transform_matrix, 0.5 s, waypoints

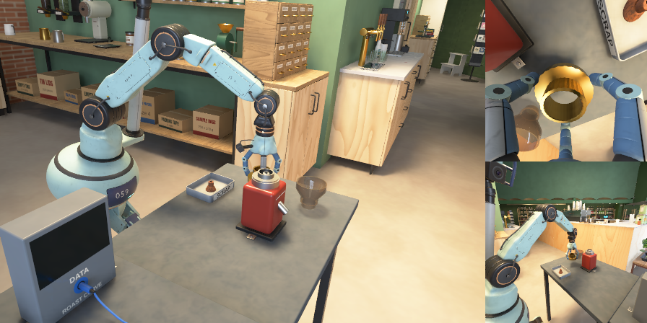R 529 153 89, 0 0 -100, -50 87 0, 85, tips 0 -53 147, 42 23 146, -43 24 146. Base. Camera 1003 -848 626, -44 80 -40, 86 50 5
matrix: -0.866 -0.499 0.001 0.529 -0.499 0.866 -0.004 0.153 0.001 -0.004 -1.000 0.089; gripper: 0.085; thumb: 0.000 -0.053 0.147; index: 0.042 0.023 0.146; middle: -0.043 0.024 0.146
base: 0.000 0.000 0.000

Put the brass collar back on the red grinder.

matrix: -0.636 -0.772 -0.001 0.567 -0.772 0.636 -0.004 0.085 0.004 -0.001 -1.000 0.213; gripper: 0.070; thumb: 0.000 -0.032 0.144; index: 0.012 0.007 0.137; middle: -0.012 0.007 0.137
